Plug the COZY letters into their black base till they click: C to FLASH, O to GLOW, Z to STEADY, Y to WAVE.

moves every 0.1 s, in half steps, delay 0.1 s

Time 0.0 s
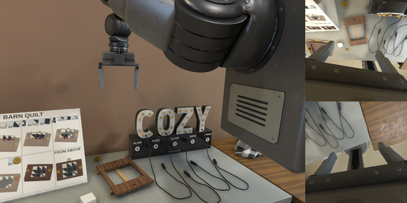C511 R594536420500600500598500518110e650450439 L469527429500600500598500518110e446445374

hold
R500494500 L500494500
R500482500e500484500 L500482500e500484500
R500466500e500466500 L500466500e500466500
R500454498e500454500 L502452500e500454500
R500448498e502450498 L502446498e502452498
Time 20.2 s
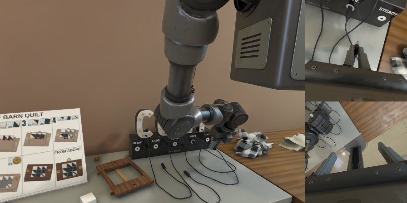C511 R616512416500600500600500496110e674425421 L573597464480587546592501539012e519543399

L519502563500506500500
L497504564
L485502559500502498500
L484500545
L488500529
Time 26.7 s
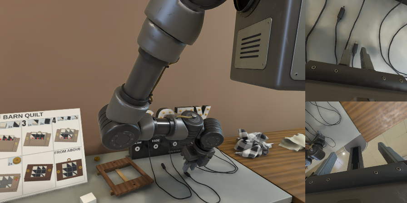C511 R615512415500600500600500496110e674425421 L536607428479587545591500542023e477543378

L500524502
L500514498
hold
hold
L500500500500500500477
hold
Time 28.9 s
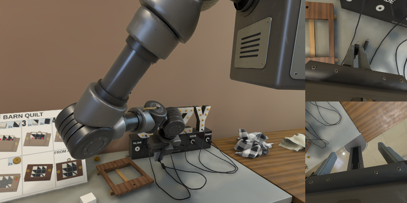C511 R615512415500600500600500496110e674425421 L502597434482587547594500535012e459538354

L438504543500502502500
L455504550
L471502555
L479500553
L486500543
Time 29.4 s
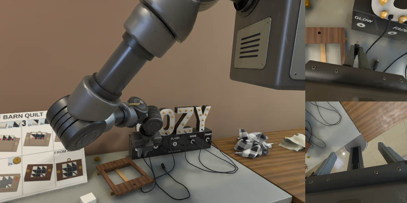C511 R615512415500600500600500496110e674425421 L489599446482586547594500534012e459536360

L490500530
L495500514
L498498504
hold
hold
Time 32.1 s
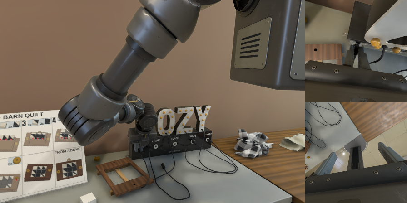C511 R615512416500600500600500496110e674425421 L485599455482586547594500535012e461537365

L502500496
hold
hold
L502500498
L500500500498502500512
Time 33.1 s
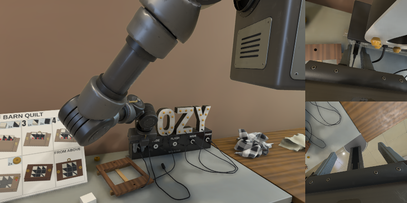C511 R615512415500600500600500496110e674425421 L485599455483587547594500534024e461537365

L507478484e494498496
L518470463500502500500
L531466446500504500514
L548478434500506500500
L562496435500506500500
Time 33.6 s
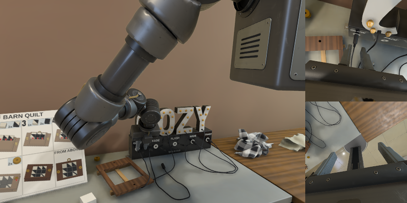C511 R615512415500600500600500496110e674425421 L491592445484586548595500532035e461538360

L577518452500510500500
L581532476500512500500e504500504
L575536492498512500500e501494526
L562532499500510500500e502494532
L542524500500508500500e503496524
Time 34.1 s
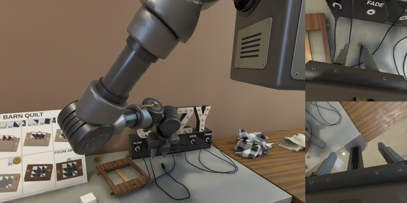C511 R615512415500600500600500496110e674425421 L510599439488586549597500523038e462539361

L526516499
L512506499
hold
hold
hold
L499510510500502500487
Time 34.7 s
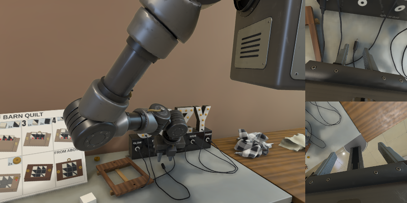C511 R615512415500600500600500496110e674425421 L514601439489587549598500521038e463539363

L497522516500504500500
L497532518500506500500
L497534512
L498530506
L500524500
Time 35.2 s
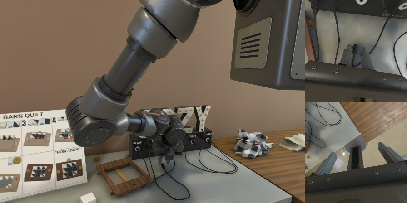C511 R615512415500600500600500496110e674425421 L513607442490587549598501518025e463538366

L500514500
hold
L500500500
L500498500500500500475
hold
hold
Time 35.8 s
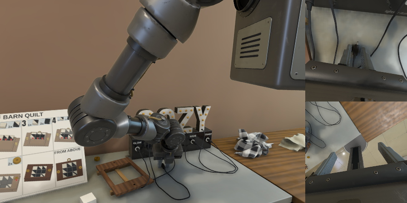C511 R615512415500600500600500496110e674425421 L513610442490587549598500518024e463538367

L500500498
hold
hold
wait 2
L500486500
L504468500500498500500
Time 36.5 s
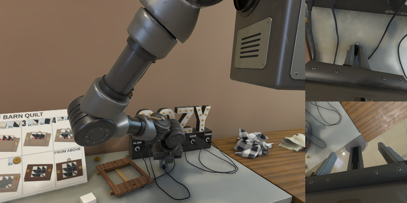C511 R615512415500600500600500496110e674425421 L513610442490587549598500518011e463538366

L516444505500492500500
L531432512500488500500
L557448523500486500500
L580476532500486500500
L588496545500486500500
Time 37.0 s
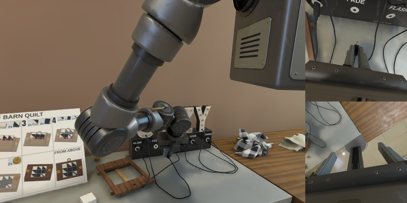C511 R615512415500600500600500496110e674425421 L521597445487587548596500526011e476546368

L575504552500488500500
L549506557500492500500
L521504559500496500500
L499502560e522488545
L485502557
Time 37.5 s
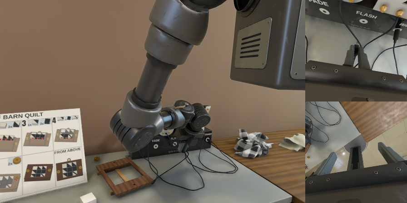C511 R615512416500600500600500496110e674425421 L534598459483587547594500534011e488546383

L484500545
L490502530
L495500514
hold
hold
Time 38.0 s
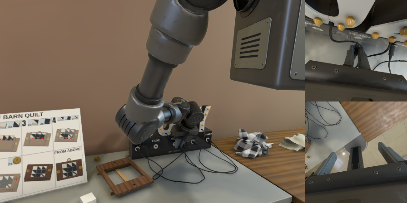C511 R615512416500600500600500496110e674425421 L532598468483587547594500534011e489544387

L500498500
hold
L502500492
L507502482
L512504467
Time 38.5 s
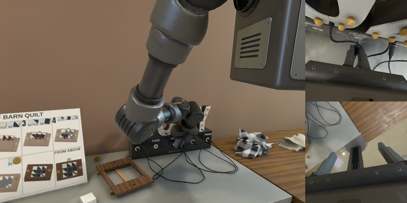C511 R615512416500600500600500496110e674425421 L532598467483587547594500534011e489545386

L514504457
L517504451
L517504453
L514504463
L509502476
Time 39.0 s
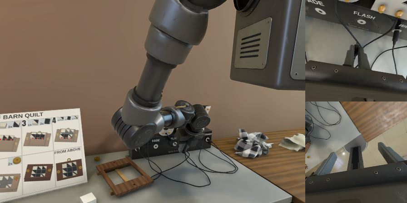C511 R615512415500600500600500496110e674425421 L536599456483586547594500534011e486546381

L505502488
hold
hold
hold
L493496490
L483490481
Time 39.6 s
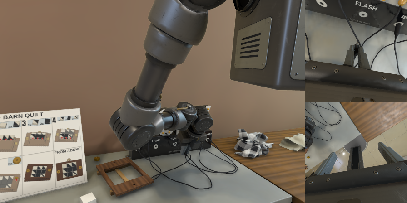C511 R615512415500600500600500496110e674425421 L537600454483587547594500534011e486546381

L475472475
L473450477
L483432489
L493426510
L502442540
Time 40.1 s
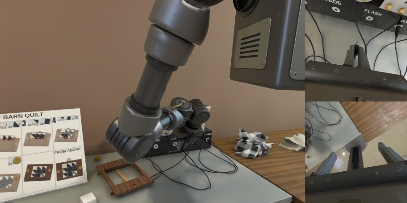C511 R615512415500600500600500496110e674425421 L531588449484587547594499533011e492553368

L507470562
L506500570
L503522562
L500536544
L499542528
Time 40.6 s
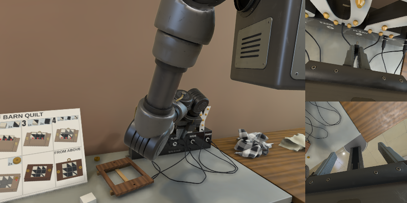C511 R616512416500600500600500496110e674425421 L532585463483587547594501534011e496551378

L499546516
L497548512
L498540508
L498528506e487488515
hold
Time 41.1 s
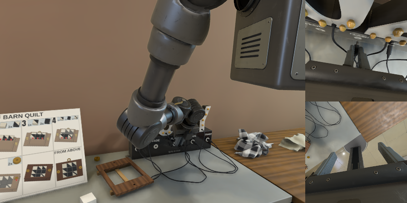C511 R615512415500600500600500496110e674425421 L531597468483587547594500534011e490546385

L500504500
hold
hold
hold
L498498506
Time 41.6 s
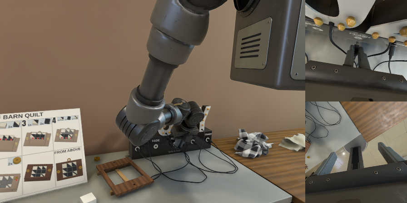C511 R615512415500600500600500496110e674425421 L532598468483587547594500534011e490545386

L495500510
L495500512
L495500510
L495498512
L495498512
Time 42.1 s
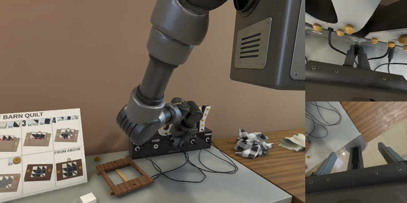C511 R615512415500600500600500496110e674425421 L531598470483587547594500534011e490545387

L493498516502498500500
L491498522504498500500
L489498525506498502500
L486498529508498502500
L486498529
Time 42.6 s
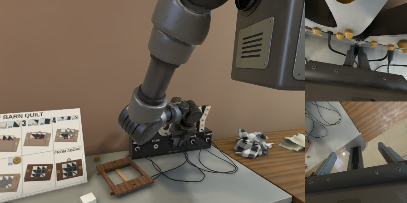C511 R616511414500600500600500496110e674425421 L530598471483587547594501534011e491544388

L486498529
hold
hold
hold
L486498529
L486498531
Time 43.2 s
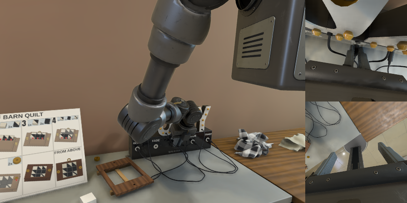C511 R616511414500600500600500496110e674425421 L530598471483586547594500534011e491544388

hold
hold
hold
hold
hold
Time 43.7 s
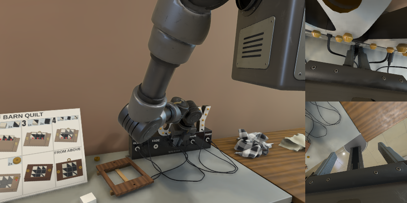C511 R616511414500600500600500496110e674425421 L530598472483587547594500534011e491544389

L491498520
L493498514504498500500
L498498504502500500500
L500498498
L502498496500500500500
hold
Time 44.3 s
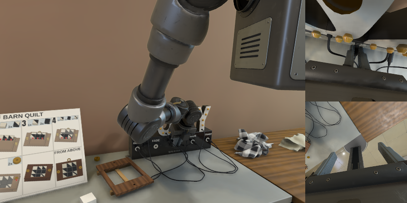C511 R615512416500600500600500496110e674425421 L530598472483587547594500534011e490544388

hold
hold
hold
L500500498
L500500500500500500519
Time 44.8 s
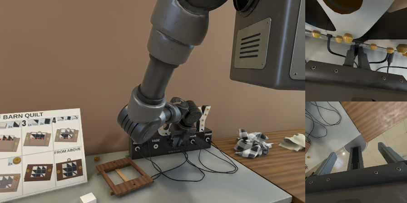C511 R615512416500600500600500496110e674425421 L530598472483587547594500534011e490544388

L500500502
hold
hold
hold
hold
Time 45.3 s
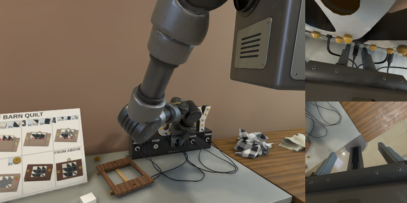C511 R615512415500600500600500496110e674425421 L530598472483587547594500534030e491544388

L500496498
L502488492
L507476482
L514460465
L521448447
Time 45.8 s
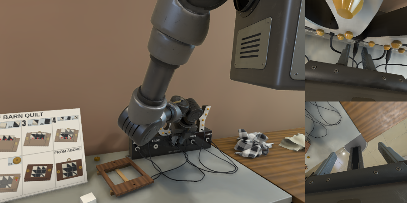C511 R615512415500600500600500496110e674425421 L531595470483587547594500534030e491545387

L524442431
L526444425
L524452429
L519460443e530522458
L514474461e526514471
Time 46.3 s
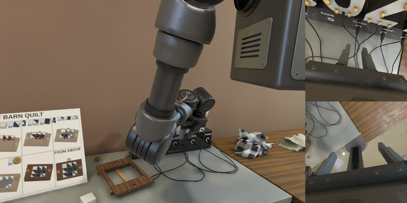C511 R615512415500600500600500496110e674425421 L537580452483587547594500534030e500554371

L507484476
L505492488
hold
hold
hold
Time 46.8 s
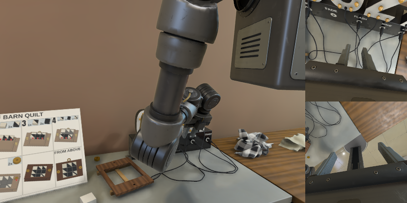C511 R615512415500600500600500496110e674425421 L538578449483587547594500534030e502555369

hold
hold
hold
hold
hold
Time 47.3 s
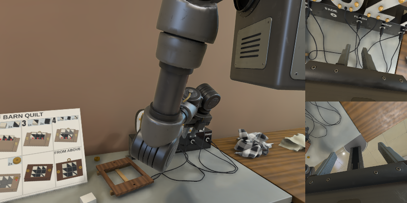C511 R615512415500600500600500496110e674425421 L538578449483587547594500534030e502555369

done
